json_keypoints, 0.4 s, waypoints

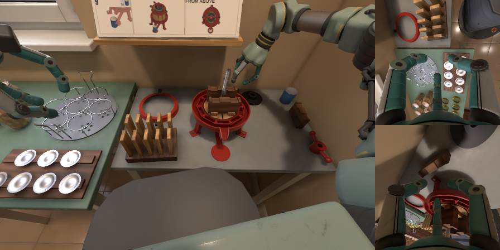R 612 -340 141, 10 29 -95, -99 -1 -11, 49, tips 0 -32 147, 28 16 147, -28 16 146. L 366 204 328, 21 -24 -95, -96 -25 -15, 48, tips 0 32 146, 28 -16 147, -28 -16 147. Base. Head -11 51. Camera 100 -15 523, 61 -12 -78, -19 -98 0
{"right": {"points": [599.0, -374.9, 255.4, 645.8, -340.0, 145.1, 577.4, -340.6, 137.4], "thumb": [0.0, -32.2, 146.9], "index": [27.9, 16.4, 146.8], "middle": [-28.5, 15.9, 146.4]}, "left": {"points": [339.9, 232.9, 441.9, 333.2, 195.4, 323.2, 398.2, 212.7, 333.5], "thumb": [0.0, 31.9, 146.1], "index": [27.8, -16.0, 146.8], "middle": [-27.6, -16.3, 146.6]}, "base": [0.0, 0.0, 0.000], "head": [-0.195, 0.891]}

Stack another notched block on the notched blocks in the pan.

{"right": {"points": [617.5, -370.9, 182.0, 665.8, -356.4, 67.9, 603.4, -328.1, 65.6], "thumb": [0.0, -32.8, 146.4], "index": [27.8, 16.3, 146.6], "middle": [-28.6, 15.9, 146.3]}, "left": {"points": [339.9, 232.8, 441.9, 333.4, 195.2, 323.2, 397.9, 212.4, 333.4], "thumb": [0.0, 31.7, 145.9], "index": [27.8, -15.9, 146.9], "middle": [-28.0, -15.8, 146.1]}}
